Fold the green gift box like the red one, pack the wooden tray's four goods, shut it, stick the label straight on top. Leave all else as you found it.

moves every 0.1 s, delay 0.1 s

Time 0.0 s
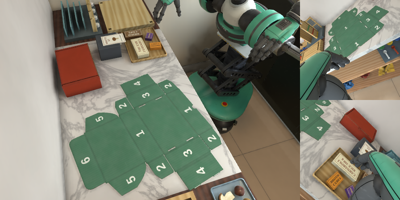C551 R524648495501600500412501453096t515488623i521606624m504606625r487607622l472604602e531629586 L611638423501600499588500547096t515512623i521394624m504394625r487393622l472396602e678660425

hold
B501502500
B503508498
L500500499 B505516496
B508524495
R501500497 B511532494
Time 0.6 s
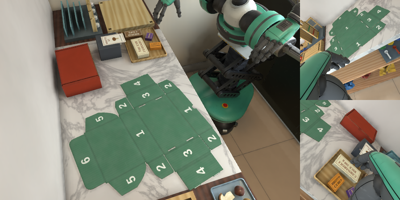C551 R524649490501600500411501454096t515488623i521606624m504606625r487607622l472604602e533629581 L610638417501600499589500546096t515512623i521394624m504394625r487393622l472396602e677660418

B513539492
B515544490
B517550489
B519555489
B521560488
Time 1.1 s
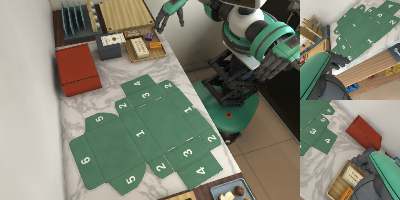C551 R526648468501600500410501457096t515488623i521606624m504606625r487607622l472604602e538629559 L609638393501600499590500543096t515512623i521394624m504394625r487393622l472396602e676660391

B522563487
B522565486
B523566486
B523567486
B523566486
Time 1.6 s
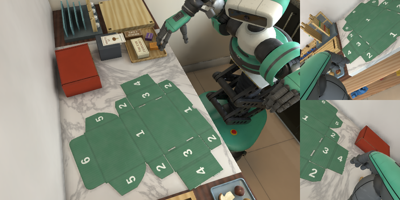C551 R527648437501600500408501462096t515488623i521606624m504606625r487607622l472604602e543629527 L606638357501600499593500538096t515512623i521394624m504394625r487393622l472396602e673660352

B523565486
B522562487
B520559488
B519555488
B517550489
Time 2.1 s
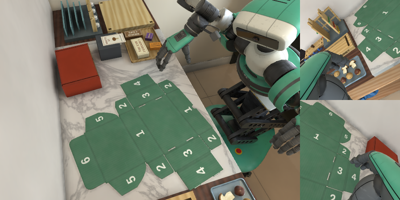C551 R526649408501600500406501467096t515488623i521606624m504606625r487607622l472604602e547629498 L602638324501600499594500533096t515512623i521394624m504394625r487393622l472396602e668660317

B515544491
B513537492
B510531493
B507523495
B505515497
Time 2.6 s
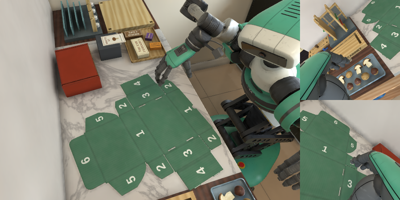C551 R525649391501600500405501469096t515488623i521606624m504606625r487607622l472604602e549629481 L598638306501600500595500531096t515512623i521394624m504394625r487393622l472396602e665660296

B503507499
hold
hold
hold
hold
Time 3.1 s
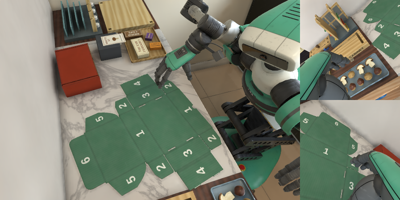C551 R525648391501600500405501469096t515488623i521606624m504606625r487607622l472604602e549629479 L598638305501600499595500530096t515512623i521394624m504394625r487393622l472396602e664660294

hold
hold
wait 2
L500500500
L499501499501500500500
L497503497502499500500
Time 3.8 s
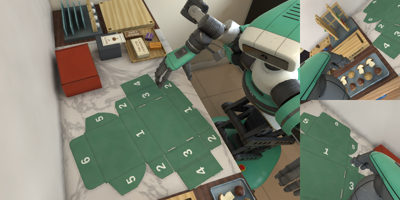C551 R525648390501600500405501469096t515488623i521606624m504606625r487607622l472604602e549629479 L598638304501600499595500530096t515512623i521394624m504394625r487393622l472396602e664661294

L495505496502499500500
L494506496502499500500
L493508495503499501500
L490509494504499501500
Re500500500 L488511494505499500500e494509498
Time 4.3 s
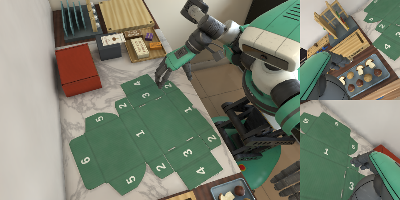C551 R525648390501600500405501469096t515488623i521606624m504606625r487607622l472604602e549629479 L594642302500600504595499532096t515512623i521394624m504394625r487393622l472396602e664663294

Re500500500 L486512495505499500500e491510498
L483513496505499501500e492512498
L481515496505499500500e490511498
L480516498505500500500e489511498
L477516500504501500500e487510498
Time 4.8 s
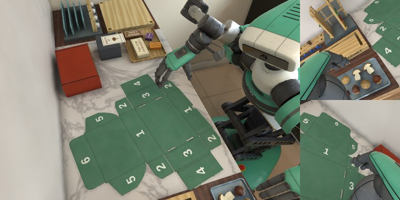C551 R525649390501600500405501469096t515488623i521606624m504606625r487607622l472604602e549629479 L586649299500599514594496534096t515512623i521394624m504394625r487393622l472396602e659669293

L475517503504501499500e485509498
L473516506504501499500e484507499
L471517508503502499500e482506499
L470516510502503500500e481505499
L469517513501503499500e480504499
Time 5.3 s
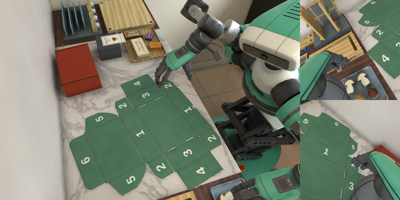C551 R525648390501600500405501469096t515488623i521606624m504606625r487607622l472604602e549629479 L572658301502598521595492531096t515512623i521394624m504394625r487393622l472396602e650672292

L469514514500503499500e479500500
L471513516499503499500e481498500
L472513518498503498500e482495500
L473513518497504498500e481493501
L474511518496504499500e482491502
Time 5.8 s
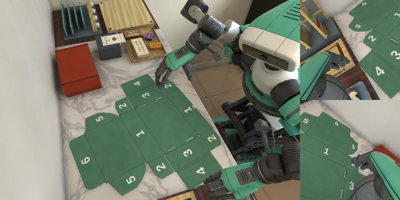C551 R525649390501600500405501469096t515488623i521606624m504606625r487607622l472604602e549629479 L556667309506598520596489526096t515512623i521394624m504394625r487393622l472396602e638670292

L477511517495503499500e484490502
L479509516494502499500e485489502
L481509514494502499500e487488502
L483508512494502499500e489488502
L486507510494502499500e488489503
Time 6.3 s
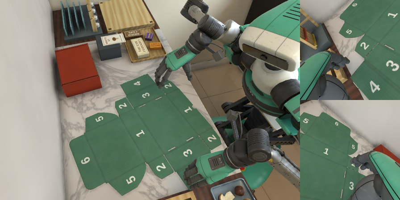C551 R525649390501600500405501469096t515488623i521606624m504606625r487607622l472604602e549629479 L544672316510599510597488522096t515512623i521394624m504394625r487393622l472396602e630664293

L488506508494501499500e490489503
L490505506494500499500e492487503
L492504505495500499500e495489502
L494503504496501500500e496492502
L495503502497501500500e496494502
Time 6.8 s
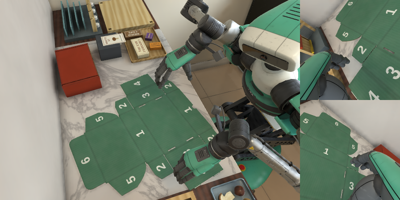C551 R525649390501600500405501469096t515488623i521606624m504606625r487607622l472604602e549629479 L538676319513599499597487522096t515512623i521394624m504394625r487393622l472396602e626659294

L497502501497500500500e498495501
L498501501e498496501
L499500501499500500500
L500499500
hold
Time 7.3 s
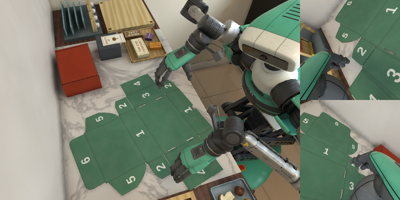C551 R525648390501600500405501469096t515488623i521606624m504606625r487607622l472604602e549629479 L537676319513599496597488522096t515512623i521394624m504394625r487393622l472396602e625657295

hold
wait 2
R501501498498500499500
R503503494496500497500
R505505490493500494500e499502501
R507507486490501491500e501499503
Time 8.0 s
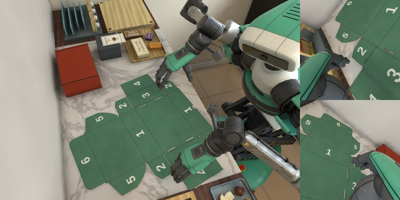C551 R526650387506600494405504469096t515488623i521606624m504606625r487607622l472604602e548630479 L537676319513599496597488522096t515512623i521394624m504394625r487393622l472396602e625657295

R509508483488502489500e500501503
R512507480485503486500e499503503
R514507477482504482500e498505504
R516505474479506478500e498505505
R517501472478508475500e498505505
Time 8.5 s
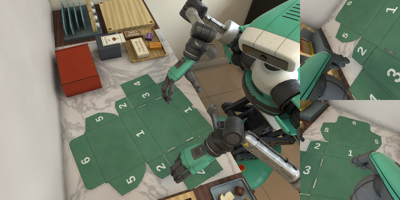C551 R534653375533588465407524472096t515488623i521606624m504606625r487607622l472604602e548631481 L537676319513599496597488522096t515512623i521394624m504394625r487393622l472396602e625657295

R517496472476510471500e498506506
R515490472474512466500e498506506
R509485473474515462500e498507507
R502478475473518458500e498507507
R493473479473521454500e498508508
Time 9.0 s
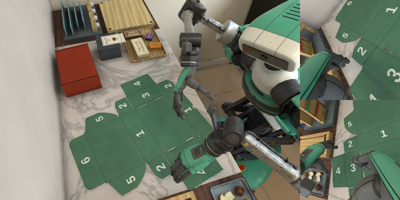C551 R542645358558529424431567473096t515488623i521606624m504606625r487607622l472604602e547634484 L537676319513599496597488522096t515512623i521394624m504394625r487393622l472396602e625657295

R481471484473523450500e497510507
R468471490473525447500e497511508
R453474498473527445500e498510509
R441481508473528443500e499509510
R430493519472530441500
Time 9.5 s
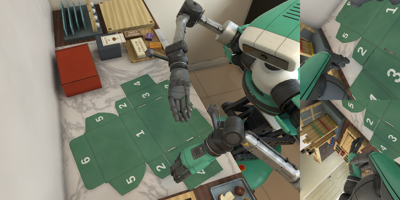C551 R520628354502451413498587451096t515488623i521606624m504606625r487607622l472604602e545639488 L537676319513599496597488522096t515512623i521394624m504394625r487393622l472396602e625657295

R423505529472531441500
R422516537471532443500
R427519542469533446500
R437516543468533450500e496508499
R452508538468531456500e495508493
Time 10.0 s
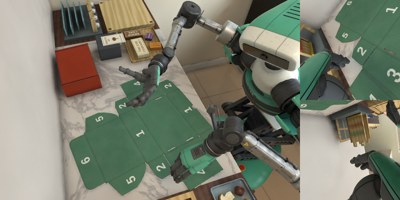C551 R476635374411467469521530407096t515488623i521606624m504606625r487607622l472604602e545643490 L537676319513599496597488522096t515512623i521394624m504394625r487393622l472396602e625657295

R468502528471528460500e494506486
R483498519474524463500e495503484
R495505514478520463500e495504484
R502515513482517463500e495505485
R505524516485516462500e496508490
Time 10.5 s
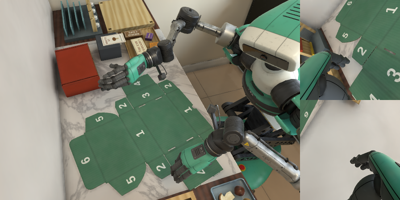C551 R467642387407535512482485403096t515488623i521606624m504606625r487607622l472604602e542646483 L537677319513599496597488522096t515512623i521394624m504394625r487393622l472396602e625658295

R506530522487515462500e497508495
R507537530489514463500e498510503
R506539536491513464500
R505538539492513466500
R506535539493512470500
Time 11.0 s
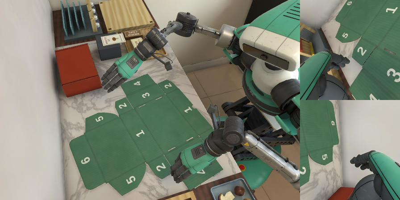C551 R471663404455587520448493415096t515488623i521606624m504606625r487607622l472604602e541652485 L537676319513599496597488522096t515512623i521394624m504394625r487393622l472396602e625657295

R508530535493511473500
R509524531494510477500
R508518526496508481500
R507514520497505485500
R506509514497504489500
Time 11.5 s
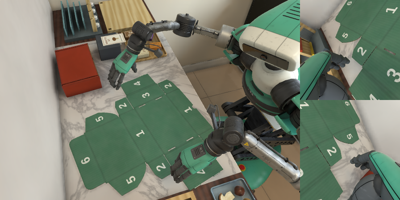C551 R477676419496599515436509424096t515488623i521606624m504606625r487607622l472604602e542657492 L537676319513599496597488522096t515512623i521394624m504394625r487393622l472396602e625657295

R504505509498503493500
R502502504
hold
hold
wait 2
R500511499 L501512497
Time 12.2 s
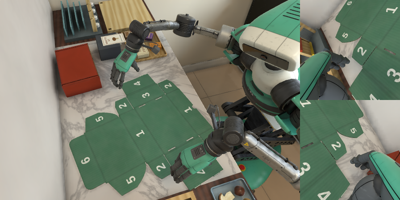C551 R478678422503599514434512425096t515488623i521606624m504606625r487607622l472604602e542658493 L537676319513599496597488522096t515512623i521394624m504394625r487393622l472396602e625657295

R499522497 L502524494
R499523497 L502525494
R499517498 L501519497
R501513500 L501515499
R502511500 L501511501
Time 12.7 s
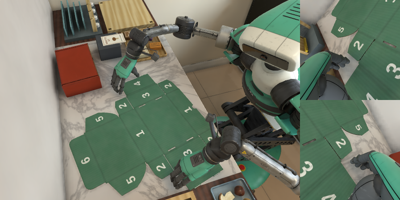C551 R478687420503599514435512425096t515488623i521606624m504606625r487607622l472604602e542663494 L537687317514599496597488522096t515512623i521394624m504394625r487393622l472396602e629661293

R504507499e501499504 L502507504
R507505498 L502503507
R509504498501499499500 L502503509
R511504498m503498501 L503502510
R517504503501501498500 L507502509501502499500m502502501
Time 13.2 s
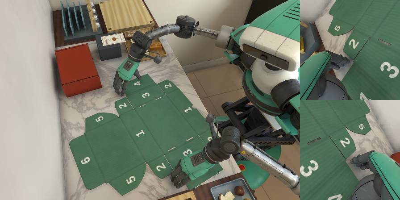C551 R481689420501599513434510425096t515488623i521606624m502609624r487607622l472604602e543662497 L538689320512599495597489522096t515512623i521394624m502392625r487393622l472396602e629662293

R523504509501502498500m504496502 L511502508501503499500m503503501
R529503515501503498500m503493502 L514502509501504498500m503505501
R534503518502504498500 L517502510500505498500
R536503518502505498500m502490502 L519502511500506498500m502506502
R536503518501505497500m501490502 L520502511501506498500m501506502
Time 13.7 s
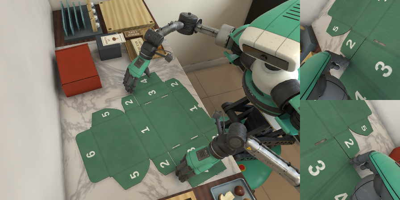C551 R494689426501599513430510429096t515488623i521606624m505611624r487607622l472604602e550664510 L545689324512599494598490516096t515512623i521394624m504391624r487393622l472396602e635662292

R536503518501505497500m501490502 L521502511501506498500m501507502
R536504518501504497500e519497523 L521503512500506498500
R535504518501504497500m500491502 L521503512500505498500m501507502
R535503518502505497500 L520503511501505498500m501508501
R536504518502505497500 L518503510501505497500m501507501
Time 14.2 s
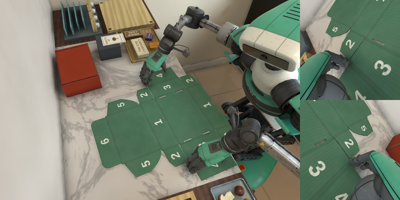C551 R512689436503599512424510436096t515488623i521606624m505607625r487607622l472604602e560663523 L555689330510599493599490507096t515512623i521394624m504392625r487393622l472396602e643662292

R535504517502505497500m500491502 L516503509500505497500m501507501
R530504515501504497500 L514503507500504497500
R523503513501503497500 L510502505501503498500
R511497508 L505496501
R501491504 L501491498
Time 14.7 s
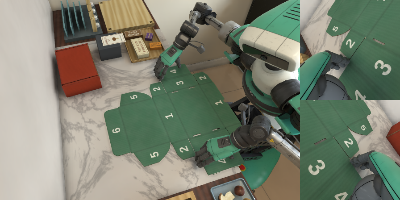C551 R527688443504599512419510442096t515488623i521606624m504605626r487607622l472604602e569663530 L561689334510599493599490500096t515512623i521394624m505396626r487393622l472396602e647662292

R497492501m500499500 L499491497m499498500
R499496500m500506499 L500496499500500499500m499495499
Rm499507499 Lm499495499
hold
Rm500502499 L500499500
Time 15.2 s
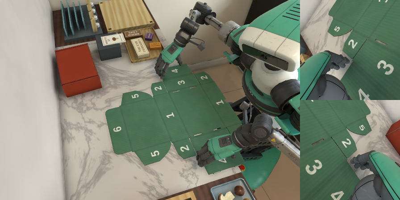C551 R527686444506599513420512442096t515488623i521606624m504605626r487607622l472604602e568662529 L561686333512599493599488500096t515512623i521394624m504395625r487393622l472396602e646662292

R500497500 L500496500e501495500
R501492500500500501500e501494499 L501492500e501492501
R502486501e502489499 L501487500500500501500e502489502
R502483501e503485499 L501483501e502486502
R501479500e503482498 L501479501e501482503
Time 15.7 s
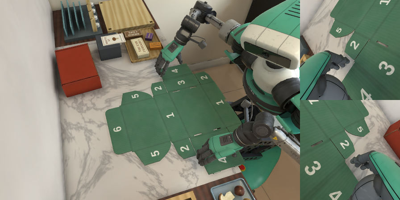C551 R527681444505599513420512442096t515488623i521606624m504606625r487607622l472604602e569658529 L561681333511599493599489500096t515512623i521394624m504394625r487393622l472396602e646657292

R500477500e503479498 L501476501e502479503
R500474500e503478498 L500474500e501477503
R500475500e503479498 L500476500e501479503
R500477500e504479498 L500477500e502479503
R500478500e505478499 L500477500500500501500e503477503
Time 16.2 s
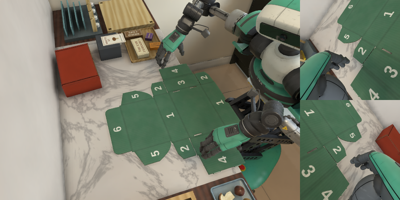C551 R527668444505599513420512442096t515488623i521606624m504606625r487607622l472604602e570647528 L562668334511599493599488500096t515512623i521394624m504394625r487393622l472396602e646646294

R500480500500500501500e505478499 L500479501e504478503
R501481500e505479499 L500481501e502479503
R500481500e504480499 L500481500e502480503
R500481500e503482498 L500481500e502482503
R500480500e503482498 L500480500e501482503
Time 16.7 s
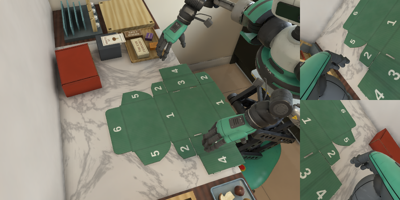C551 R527657444505599513420511442096t515488623i521606624m504606625r487607622l472604602e572635527 L562657334511599493599489500096t515512623i521394624m504394625r487393622l472396602e648634296

R500481500e503481498 L500481500e501481503
R500483500e503483498 L500483500e501483503
R500482500e503483498 L500482500e501483503
R500481500e503482498 L500481500e501482503
R500482500e503482498 L500482500e501482503
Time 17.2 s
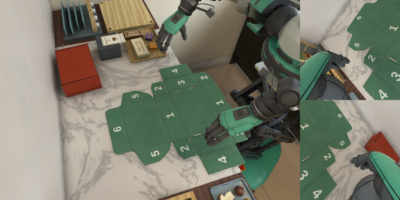C551 R527647444505599513420511442096t515488623i521606624m504606625r487607622l472604602e574626526 L561646333511599493599489500096t515512623i521394624m504394625r487393622l472396602e648625297

R500482500e503482498 L500482500e501482503
R500480500e502482498 L500480500e500482503
R500483500e502484498 L500483500e500484503
R500484500500500499500e502484498 L500484500e500485503
R500483500e502484498 L500483500e500484503
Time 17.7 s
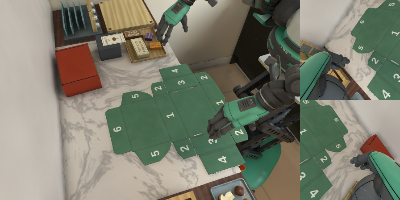C551 R527637444505599512420511442096t515488623i521606624m504606625r487607622l472604602e575616525 L561637333511599493599489500096t515512623i521394624m504394625r487393622l472396602e649616299

R500483500e502485498 L500482500500500499500e500484503
R500481500e502483497 L500480500e499483503
R500480500e502481498 L500479500e500482503
R500482500e502483498 L500483500e501483503
R500482500e502483497 L499482500e501483503
